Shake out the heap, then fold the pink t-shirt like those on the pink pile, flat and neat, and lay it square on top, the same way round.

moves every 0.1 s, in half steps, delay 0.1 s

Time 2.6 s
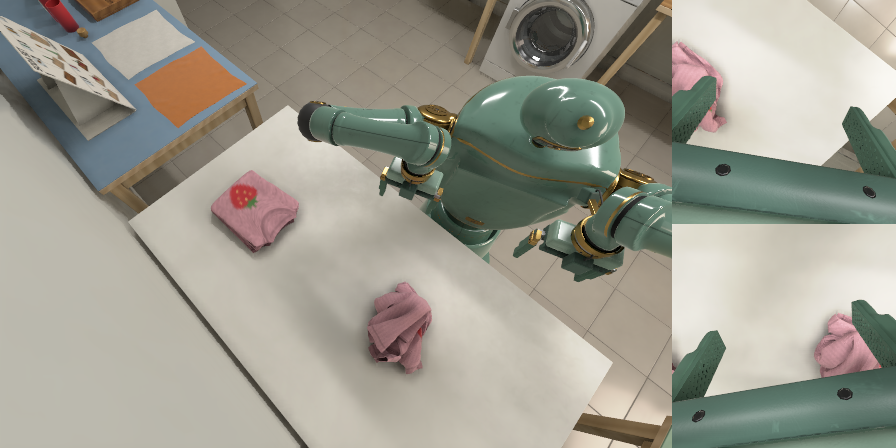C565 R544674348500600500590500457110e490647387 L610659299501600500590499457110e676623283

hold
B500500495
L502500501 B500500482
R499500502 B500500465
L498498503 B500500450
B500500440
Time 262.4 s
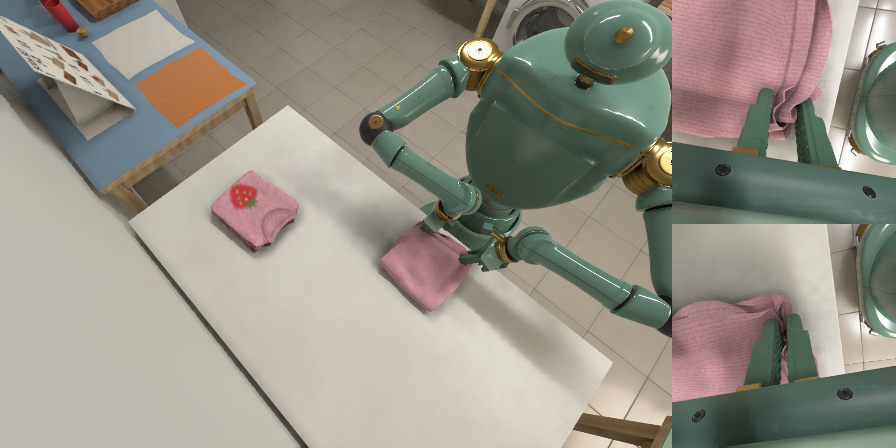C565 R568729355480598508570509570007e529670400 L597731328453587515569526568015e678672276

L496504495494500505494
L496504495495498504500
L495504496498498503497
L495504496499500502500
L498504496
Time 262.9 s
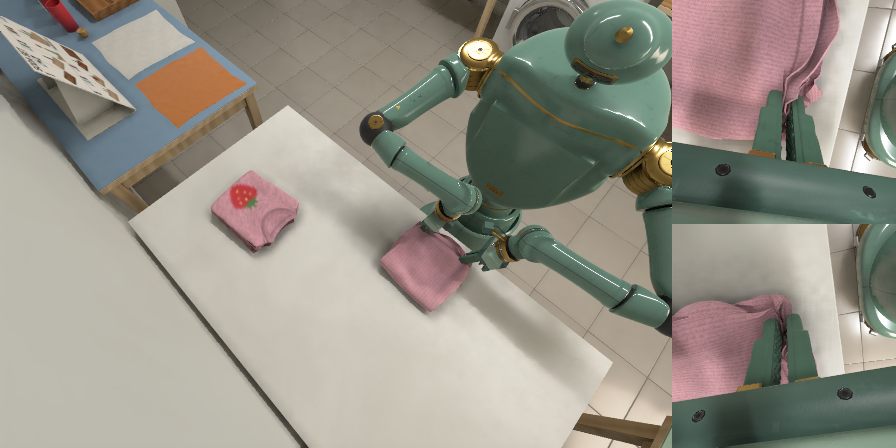C565 R568729355480598508570509570007e529670400 L595731327449585511567532567006e678673276

hold
hold
L498504499
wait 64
R497500498 L498498499502500497500
R495494496 L498492496505500494500
R494488495 L495486494508500493500
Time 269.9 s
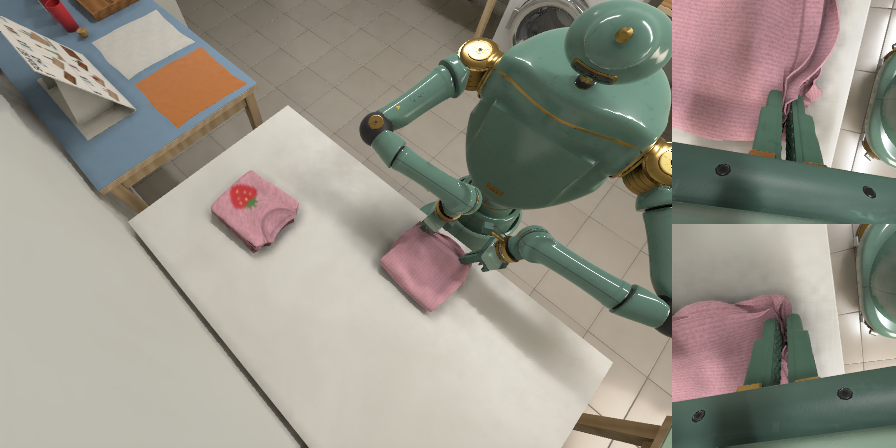C565 R568729354480598508570509570007e529669400 L595731327450586511567531567005e678672276

R494482495502502501500 L494480495509500492500
R494478495503502500495 L494478495510500490500
R495478494 L493478492510500490500
R492478491501500498500 L493478492509500492500
R492478491 L492478494506500492500
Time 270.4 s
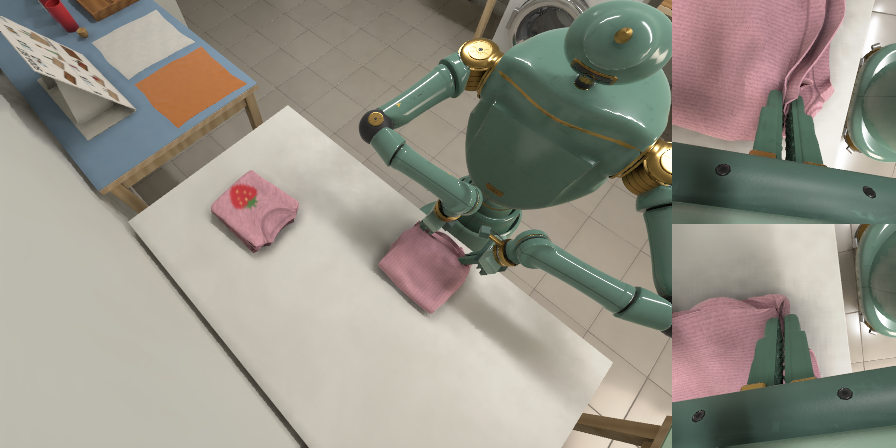C565 R566724353480598510571507570004e528665399 L593725325457588519569519569005e676667275

R490478493501500498500 L490478493506502492500
R490480493501500498500 L490480493509502492500
R492484494501500498500 L492482494508500493500
R495490494 L496488495505500496500
R497494498 L500494497
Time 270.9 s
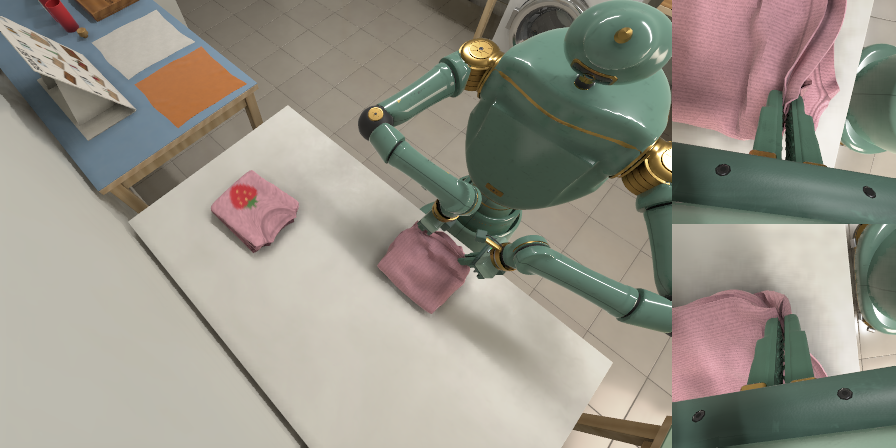C565 R564719350482598511571505570004e528662398 L591720323463590525571509570005e674664274

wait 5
L500500500
hold
hold
hold
R505504504 L504504505
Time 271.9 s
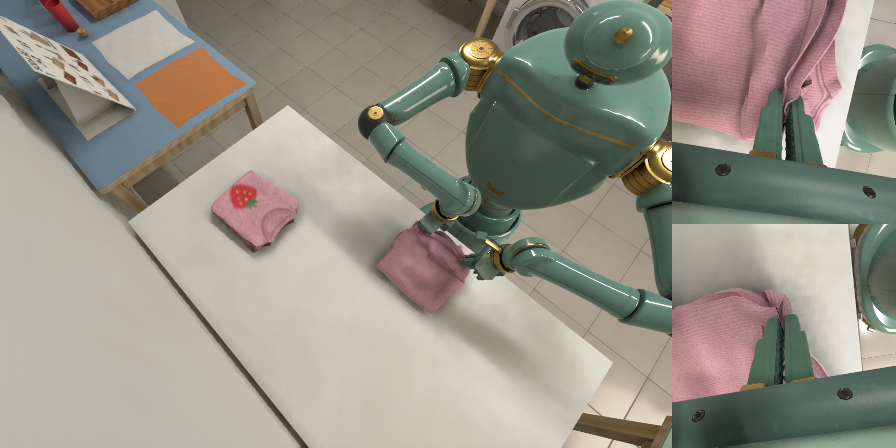C565 R564719350482598511571505570004e528662399 L591720322464589526571509570005e674664274

R508508506498500499500 L507508508497500500500
R511514508495500496500 L510514510496500502500
R512518511494500495500 L512518511498498503500
R513522512494498495500 L512520511496498505500
R513522512494498495500 L512520511494500505500
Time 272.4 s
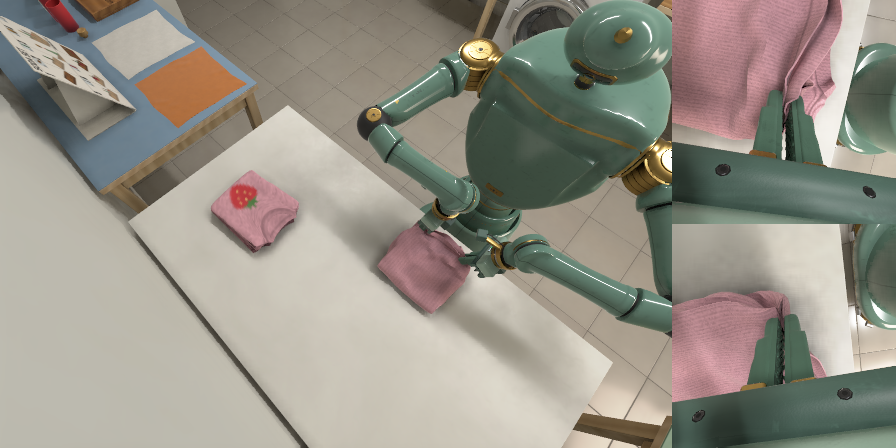C565 R566722352484598508571506570004e527665401 L593724324462589524570511570005e675666274

R512522511491500496500 L512522511492500507500
R510522510489500494500 L511520508490500510500
R508518509492500494500 L510516507490500510500
R505514506495498496500 L506510505491500508500
R503508502497500498500
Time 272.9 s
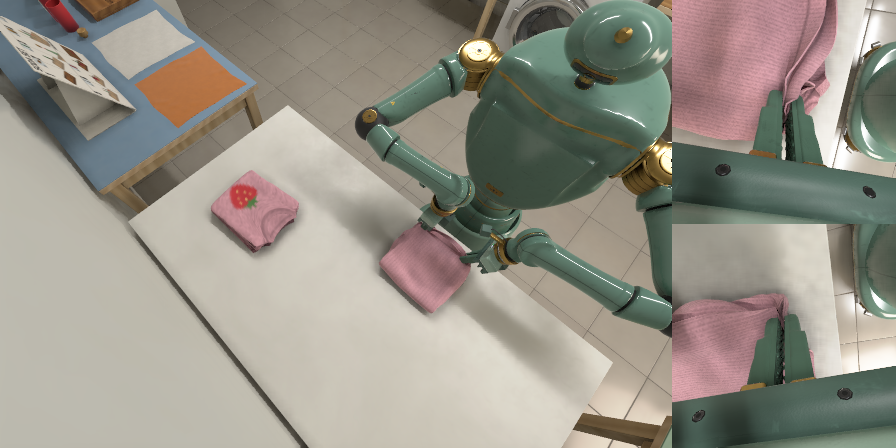C565 R568728355489599500571508570004e526672407 L596729327455588516569523569005e677670275

L502502501
R502502501500500500500
hold
hold
R500500500
L502498501500500500509
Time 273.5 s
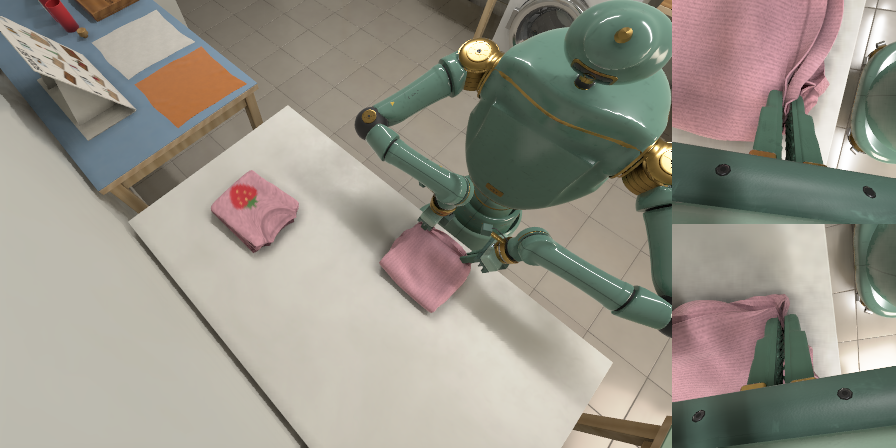C565 R569728355489599499571509570004e526673407 L596729327454588515569524569005e677670275

hold
L503496502500500500508
L504494505e500492497
L505492506500500500504e500490497
L505488504
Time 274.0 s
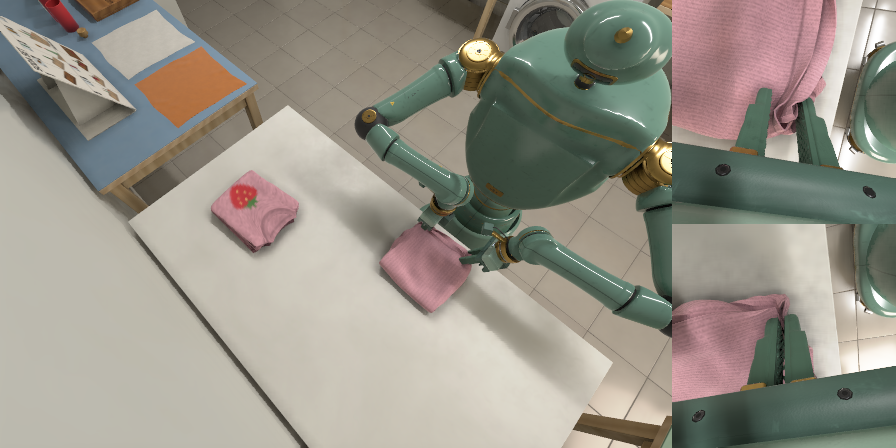C565 R569728355489599499571509570004e526673407 L596729327454588516569524569022e677670275

L505486504
L503490502
hold
hold
L504486498501500498504
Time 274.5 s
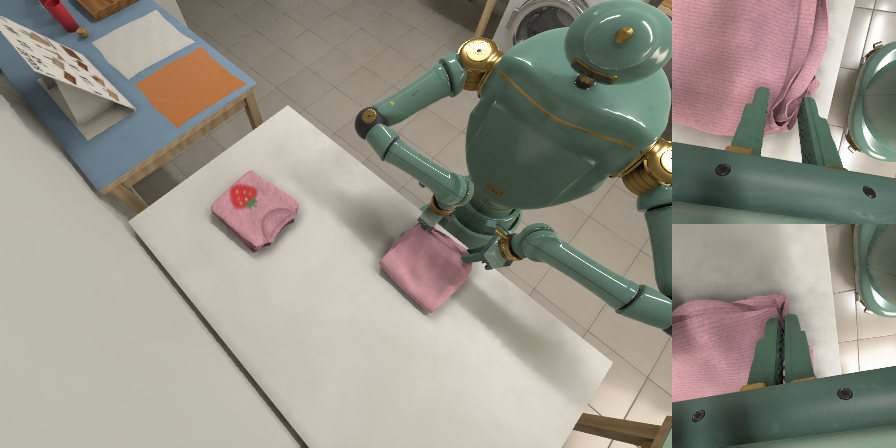C565 R569728355489599499571509570004e526673407 L597726328454588516569524569026e678668275

L508472496505502496510
L511468496505506494500
L509472494503510492500
L508482496499518492500
L507490498495526494500
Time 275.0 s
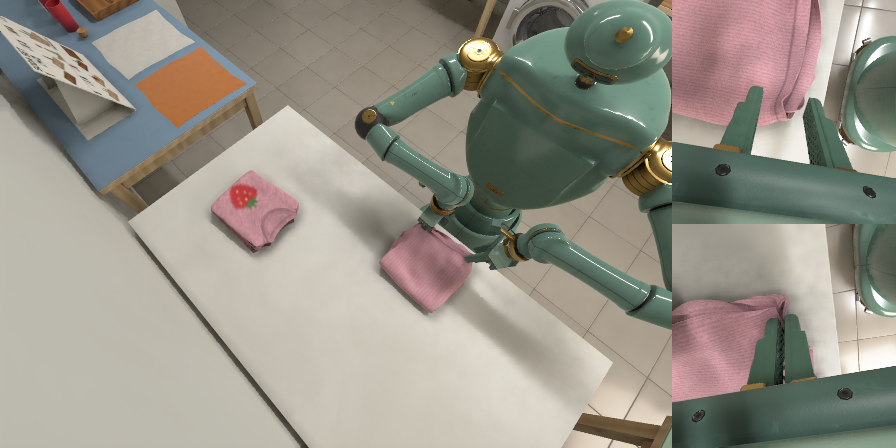C565 R569728355489599499571509570004e526673407 L599720327459589520574518565036e679662274

L506494499492530494500
L504496498492532494503
L504496498492530494500
L504496498490530493503
L504496495490530493500
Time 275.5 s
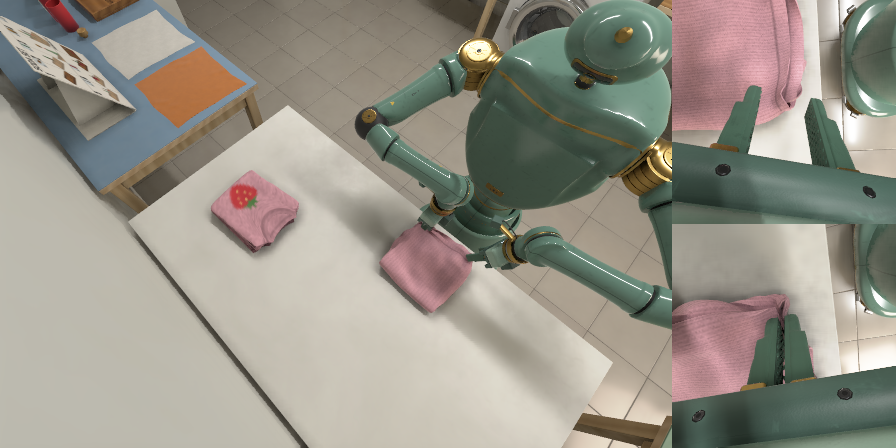C565 R569728355489599499571509570004e526673407 L600719326471593524590517541041e675657273

L502496494492530494500
L502498497491530496500
L502498497491530496500
L501498496490530493500
L499498494490530493503
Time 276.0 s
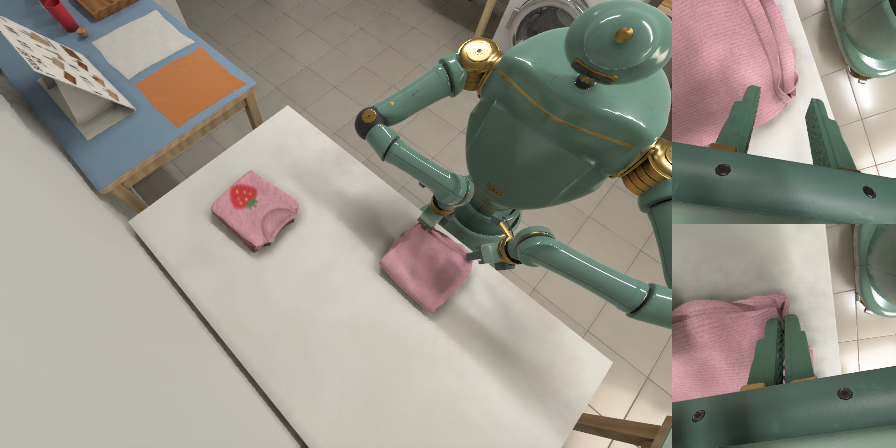C565 R569728355489599499571509570004e526673407 L601718325482596523598515515041e670654273

L499498494492530494500
L499500494492528494500
L499500494492524497500
L500500497495518496500
hold
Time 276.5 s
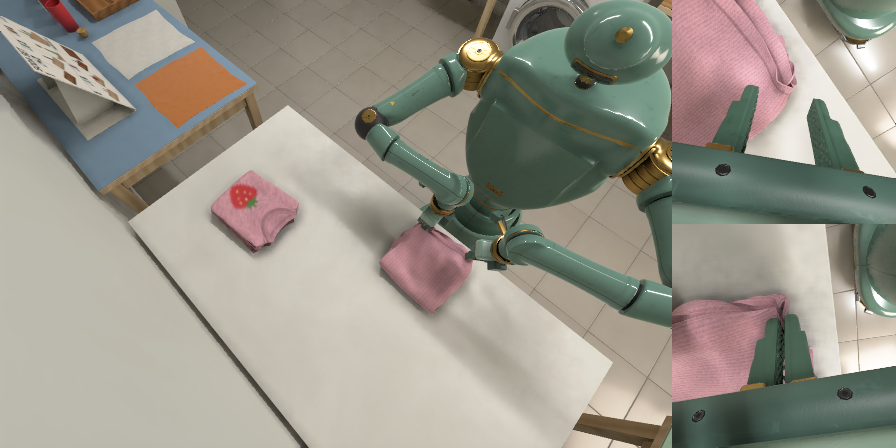C565 R568728355489599499571509570004e526673407 L601718323493598519599510486044e663649275

L500498500
hold
hold
L500506500
L499514502
L497520500499500502500
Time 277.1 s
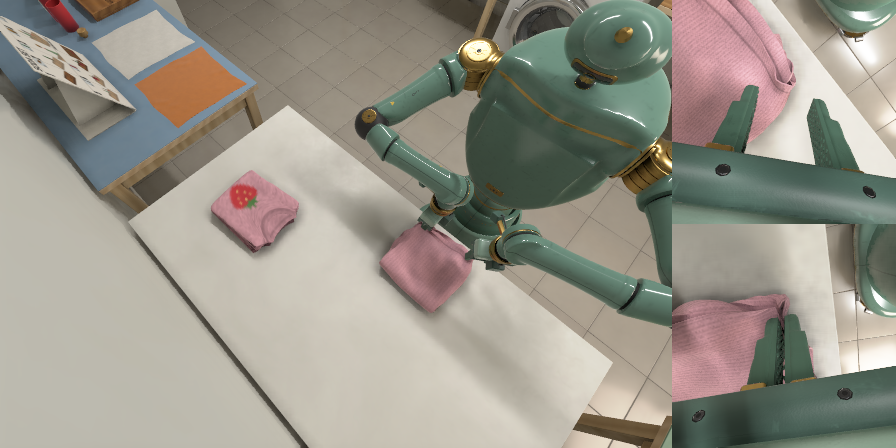C565 R568728355489599499571509570004e526673407 L601718323495598519598509484044e663649275

L497524500499500502504
L497528500
L497528500
L497528500500500500497
L497528500
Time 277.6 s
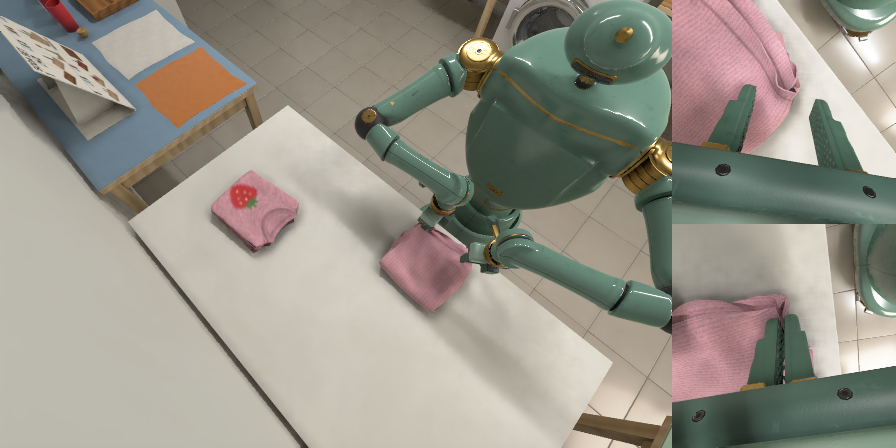C565 R568728355489599499571509570004e526673407 L600725323494598519598509484048e661653275

L497522500
L500516500
hold
L500502500
hold
